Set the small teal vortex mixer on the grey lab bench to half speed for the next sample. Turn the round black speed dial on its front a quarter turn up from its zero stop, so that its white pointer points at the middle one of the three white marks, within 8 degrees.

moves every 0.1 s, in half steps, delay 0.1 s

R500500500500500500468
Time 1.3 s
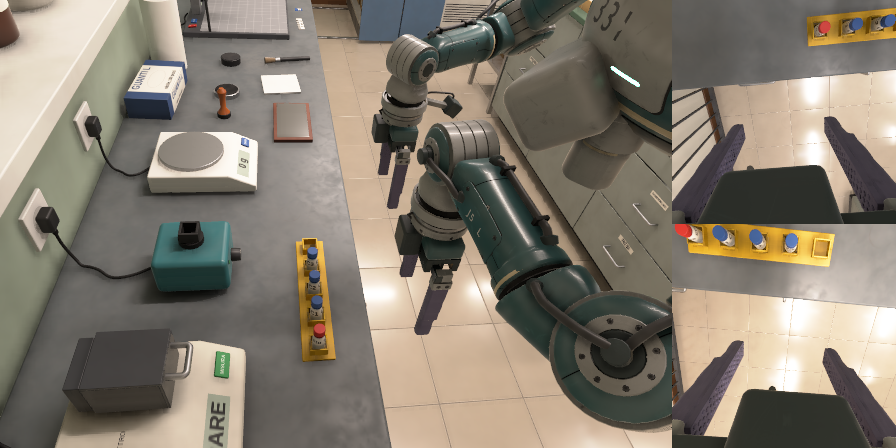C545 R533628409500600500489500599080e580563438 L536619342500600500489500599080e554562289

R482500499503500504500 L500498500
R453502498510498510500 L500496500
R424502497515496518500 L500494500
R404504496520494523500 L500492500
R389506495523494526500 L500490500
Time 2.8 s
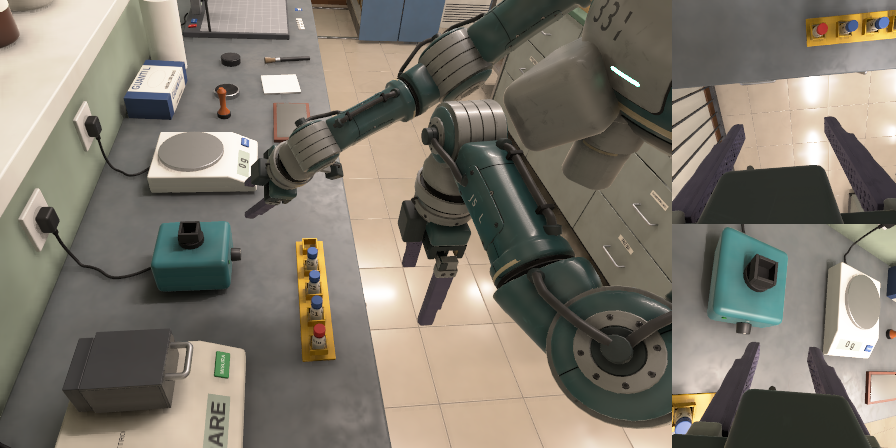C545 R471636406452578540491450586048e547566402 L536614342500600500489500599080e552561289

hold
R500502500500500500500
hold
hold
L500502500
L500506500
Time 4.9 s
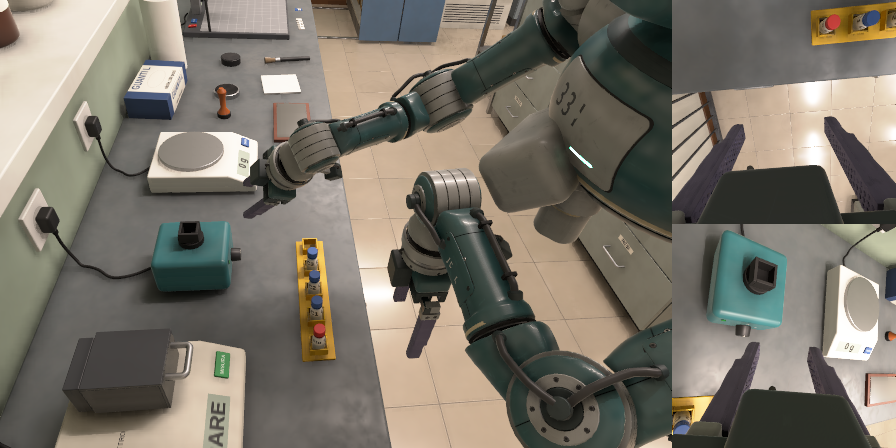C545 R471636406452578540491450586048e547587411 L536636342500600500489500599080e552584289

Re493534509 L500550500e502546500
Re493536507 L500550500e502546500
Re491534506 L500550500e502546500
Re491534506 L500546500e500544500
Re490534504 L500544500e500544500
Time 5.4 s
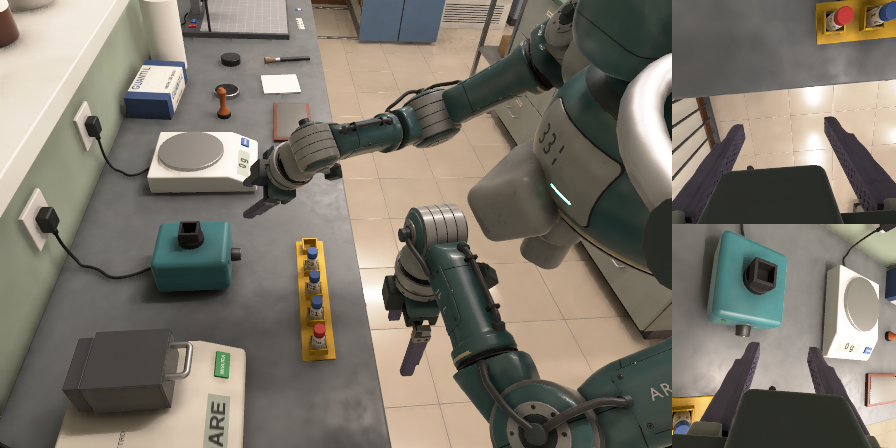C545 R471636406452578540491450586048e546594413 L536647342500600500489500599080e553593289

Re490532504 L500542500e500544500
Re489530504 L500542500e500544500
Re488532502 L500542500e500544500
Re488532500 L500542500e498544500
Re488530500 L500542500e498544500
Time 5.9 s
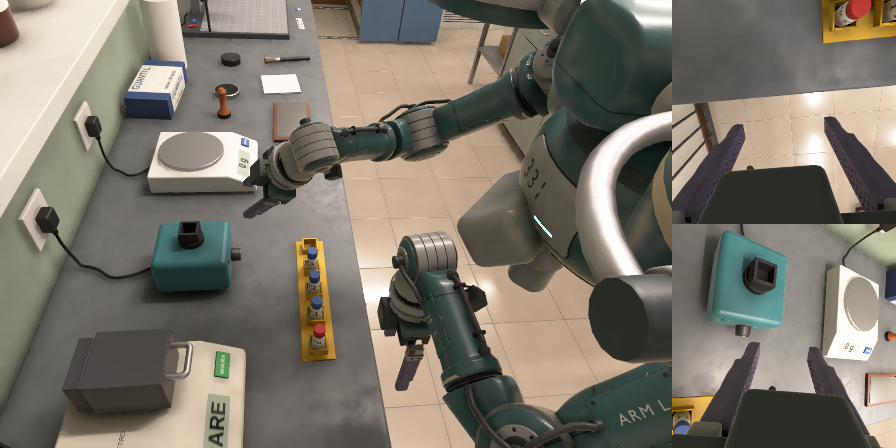C545 R471636406452578540491450586048e543604414 L536660342500600500489500599080e553607289

Re486530500 L500540500e498544500
Re486530500 L500536500e498544500
Re487526498 L500534500e498540500
Re489520498 L500530500e498532500
R500502500e492516499 L500528500e500526500
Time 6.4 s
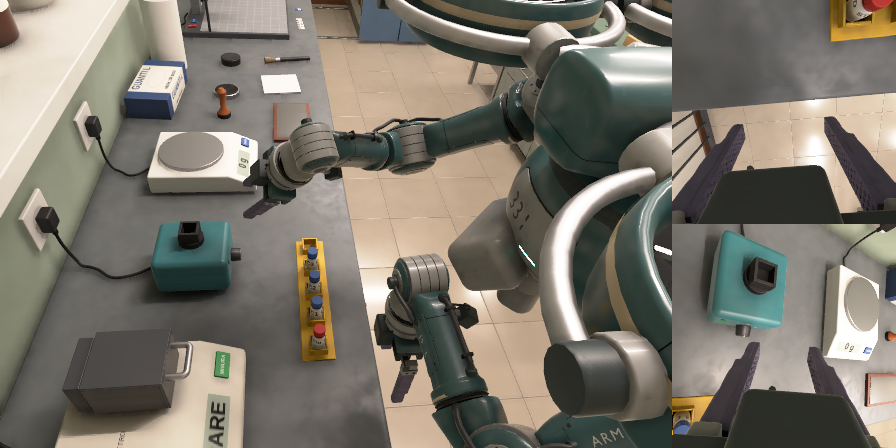C545 R471636406452578540491450586048e540610414 L536668342500600500489500599080e552615289

Re494514499 L500524500e500524500
Re494512499 L500522500e500522500
L500518500e500518500
L500512500e500512500
L500508500e500508500
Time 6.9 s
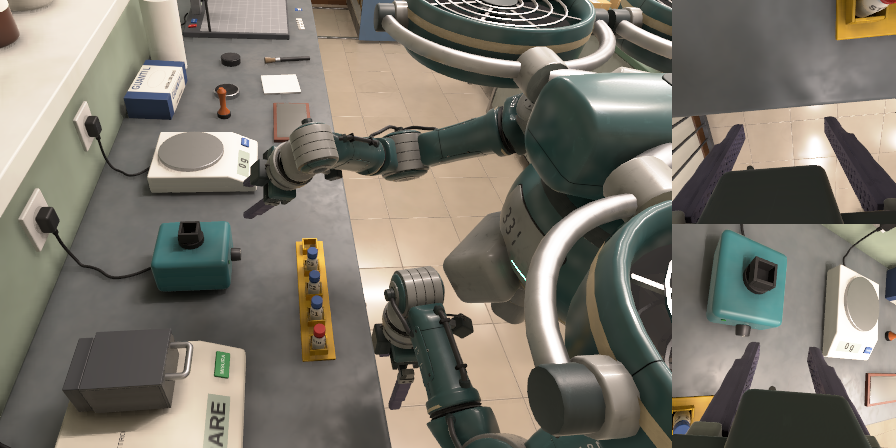C545 R471636406452578540491450586048e538614414 L536674342500600500489500599080e552621289

hold
hold
hold
R499522496506500501500
R497546492513500502500 L500502500
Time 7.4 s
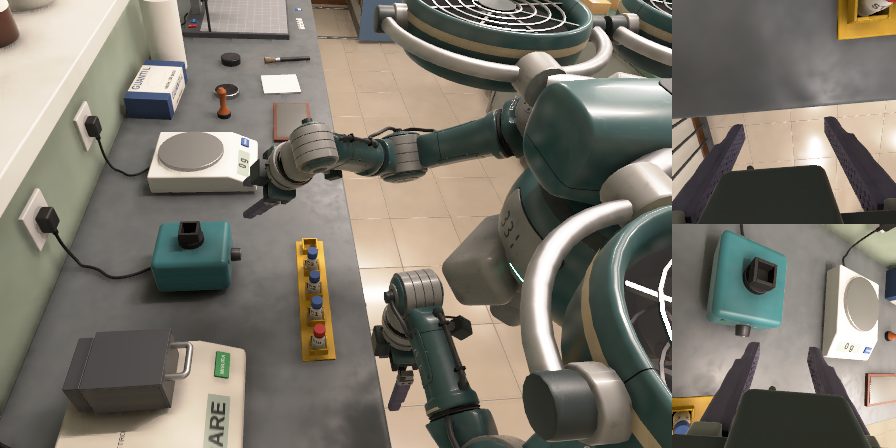C545 R471636406452578540491450586048e538614414 L536675342500600500489500599080e552622289

R494570487514500502500
R492580487514500502500
R492586487514500502500
R490586492514500502500
R487584496513500502500
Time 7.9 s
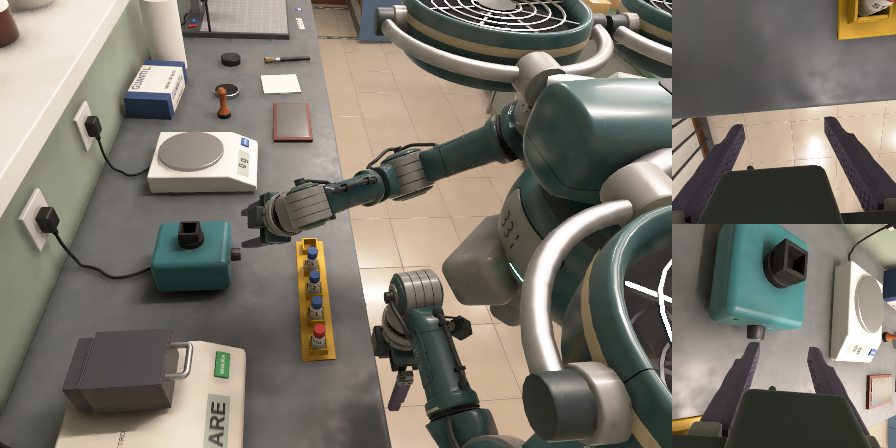C545 R469656403451571551492438578048e541620407 L536675342500600500489500599080e552622289

R484584503513500502500
R481570509513498502500
R482554513513498502500
R482536515510500500500
R486524515506500501471
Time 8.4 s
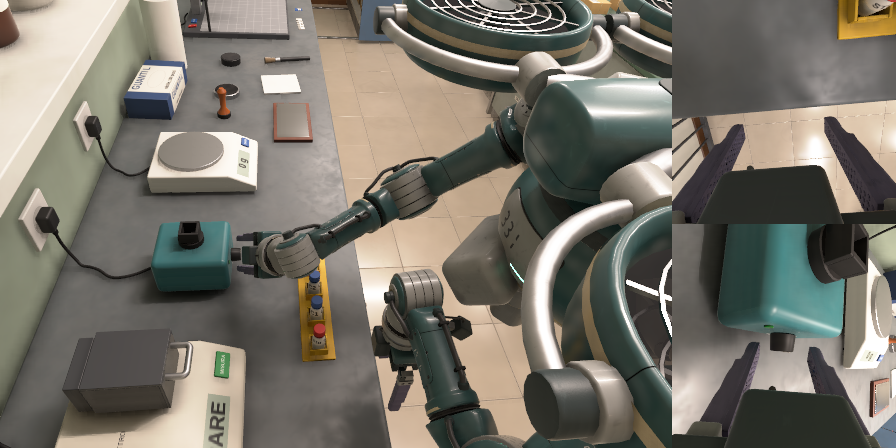C545 R465672405450564558493430571048e541622400 L536675342500600500489500599080e552622289

R490514512
R495508507
R496504503
hold
hold
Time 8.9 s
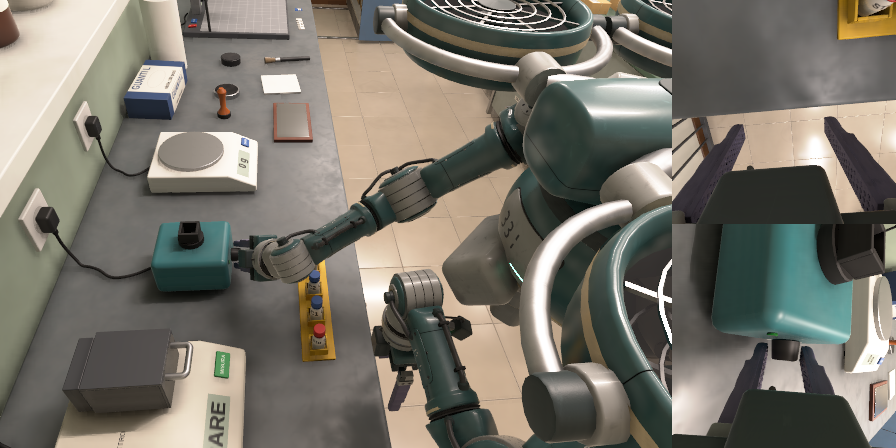C545 R463674407450563559493429570028e540621398 L536675342500600500489500599080e552622289

hold
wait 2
R500502498488498500490
R500504498474496500500
R499504496464496502500
R499504496462496503500
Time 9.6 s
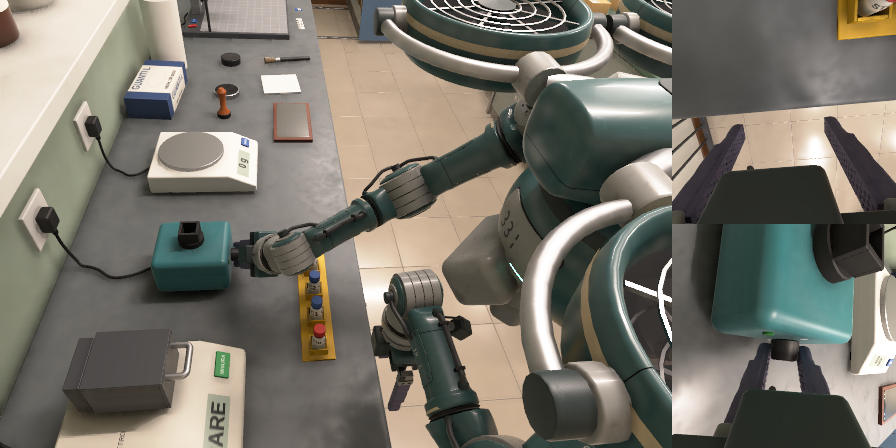C545 R463675407449568553492435576027e541622402 L536675342500600500489500599080e552622289

R499502496462496503500
R499502496462496503500
R499502496462496505500
R499502496462498505500
R499500496462498505500
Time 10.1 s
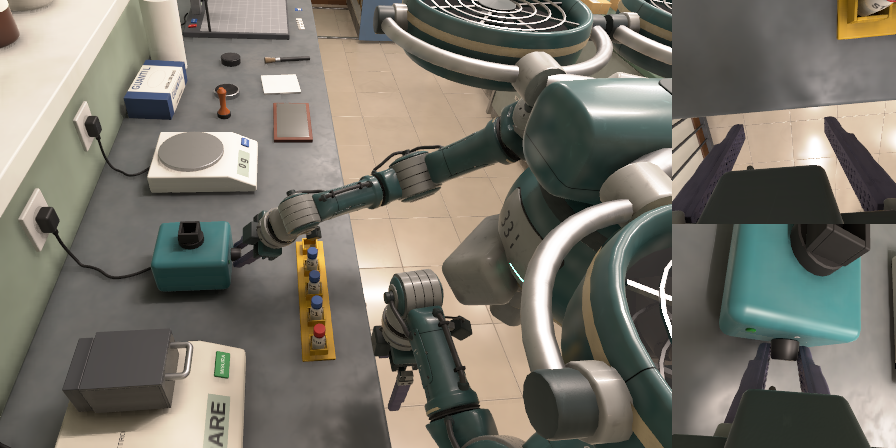C545 R463675406446580526490464593026e546623414 L536675342500600501489500599080e552622289

R500500498462500503500
R500500498462500505500e516496534
R500500498462500505500
R500500498462500505500
R500498498464502504500
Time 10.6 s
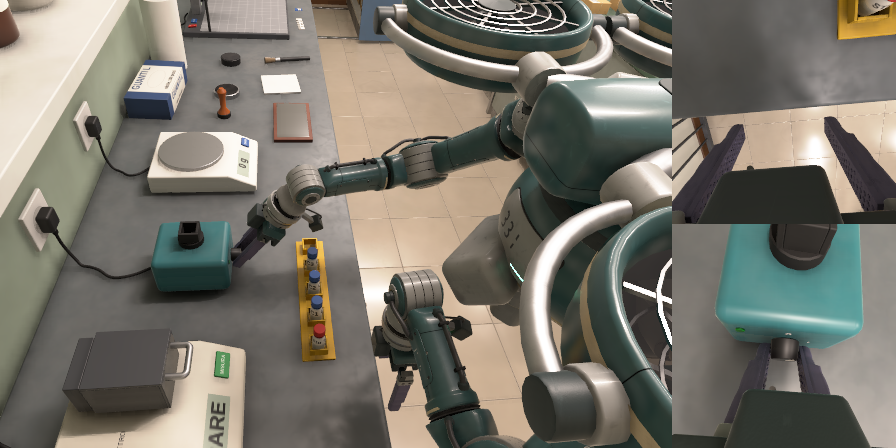C545 R463675405443582497489497599026e551623422 L536675342500600501489500599080e552622289

R500498498464502504500
R500498500462502503500
R500498500462504503500
R500498500464504504500
R500498500464504504500
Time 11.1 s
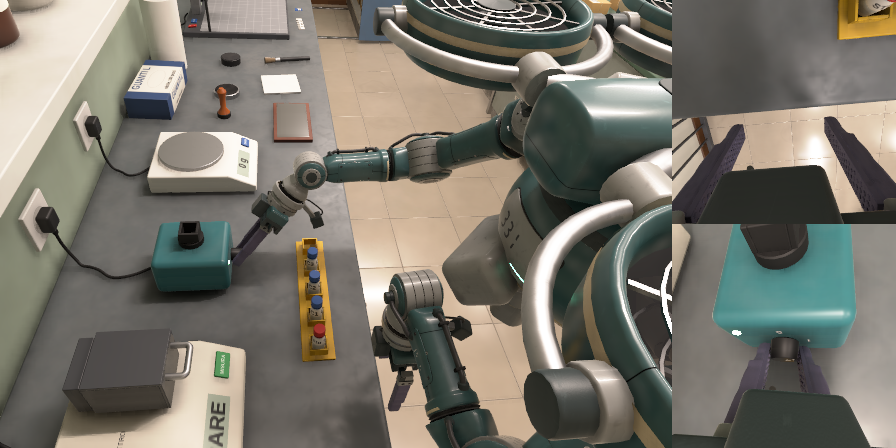C545 R463675405441575470490530595027e553623426 L536675342500600500489500599080e552622289

R500498502464504502500
R500498502464506502500
R501496504462506501500
R501496504464506500500
R501498504470506501500
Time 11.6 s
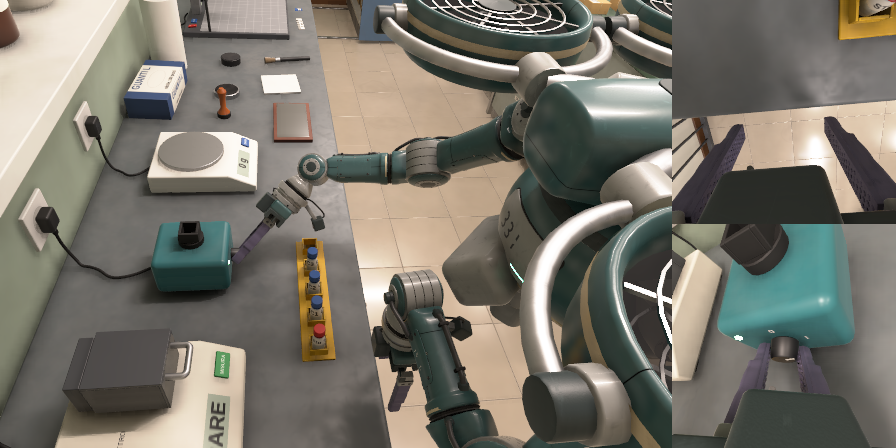C545 R463675404438559449491559580027e553624424 L536675342500600500489500599080e552622289

R501498506482504501500
hold
hold
hold
R500500502500500500500
hold
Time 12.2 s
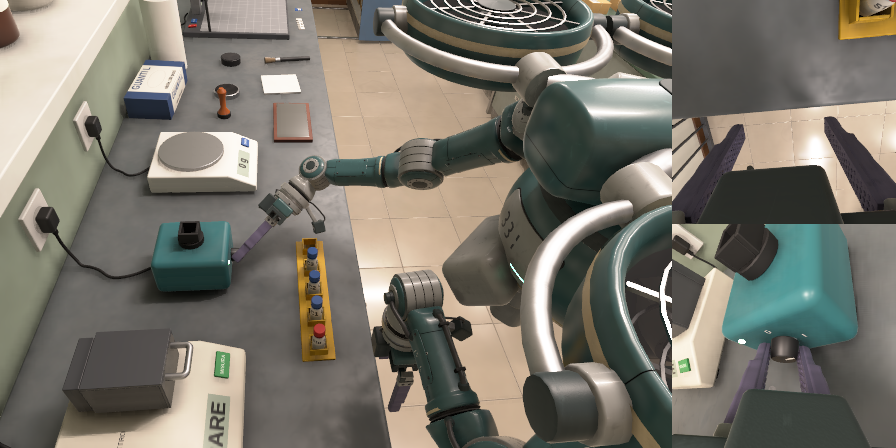C545 R463674403436551442492571570027e550622422 L536675342500600500489500599080e552622289

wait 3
R500500500
hold
hold
R500500500500500500510
R500500500500500500505
hold
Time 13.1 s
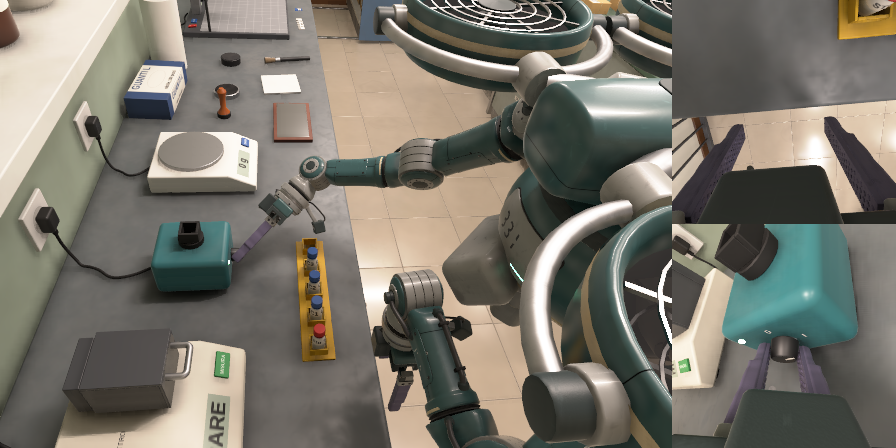C545 R463674403436550442492571570027e550623422 L536675342500600500489500599080e552622289

hold
R503498504500500500516
R510490512
R523478525
R540454532
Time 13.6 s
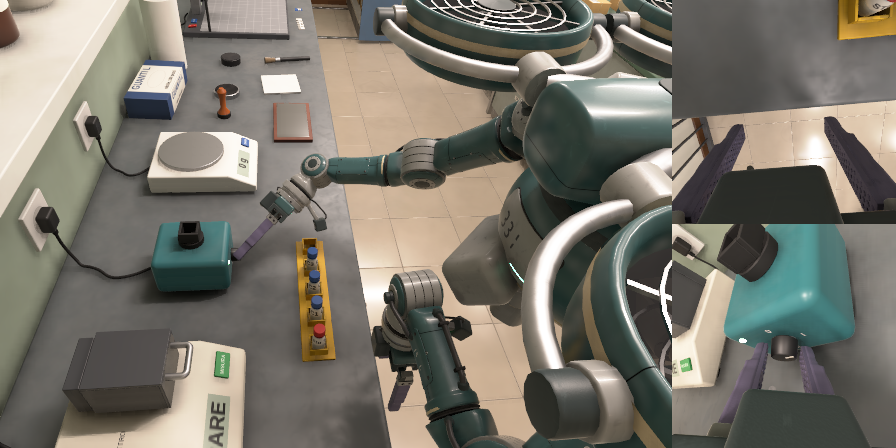C545 R464673405436550442492571570032e551623423 L536675342500600500489500599080e552622289

R552434530
R552424521500500498500
R542430511
R525456504
hold
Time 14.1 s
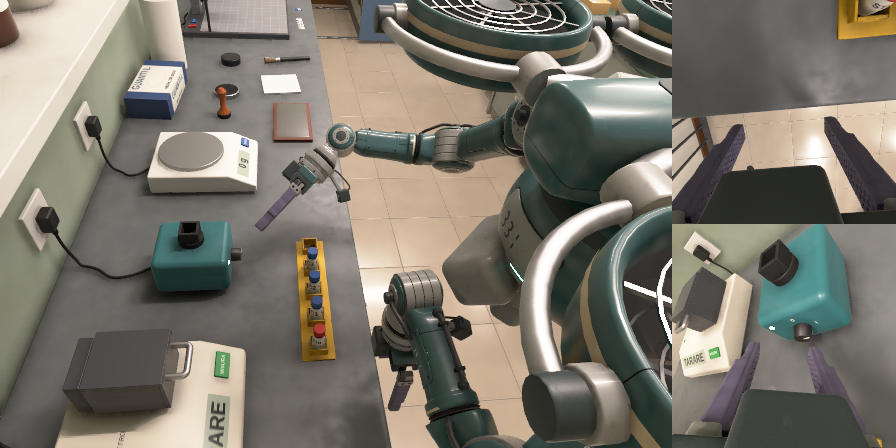C545 R475658411436552443493570571048e567623435 L536675342500600501489500599080e552622289

hold
hold
hold
hold
hold
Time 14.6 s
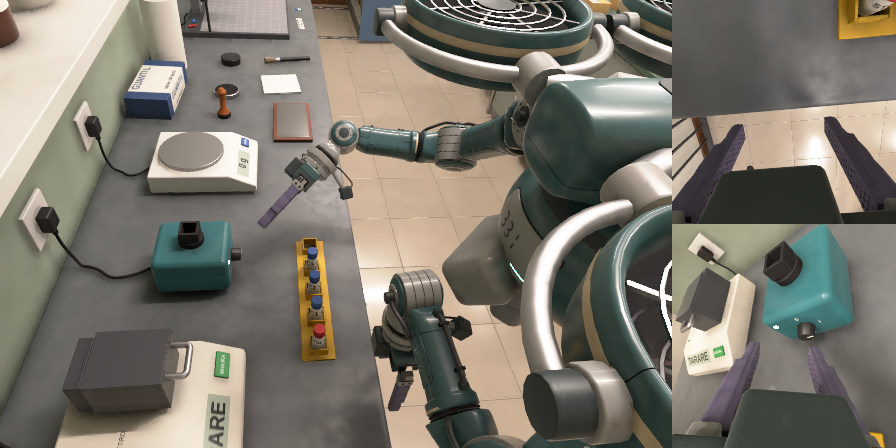C545 R476657411436551442493571570048e569623436 L536675342500600500489500599080e552622289

hold
hold
hold
hold
hold
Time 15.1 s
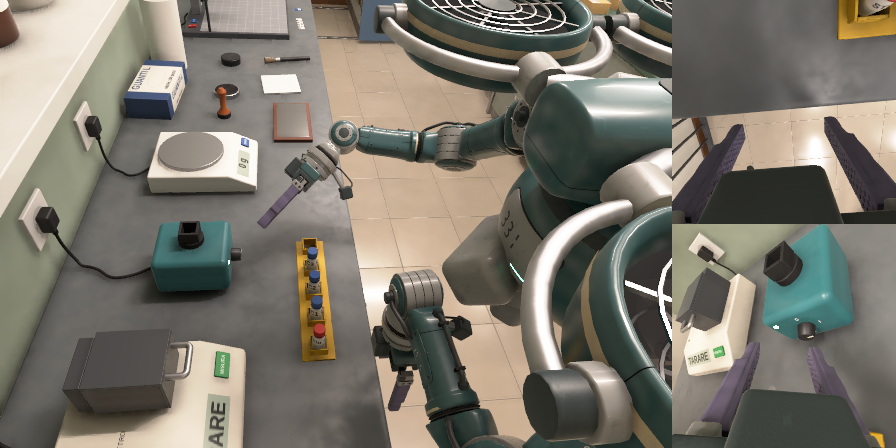C545 R476657411436551442493571570048e569623436 L536675342500600500489500599080e552622289

done
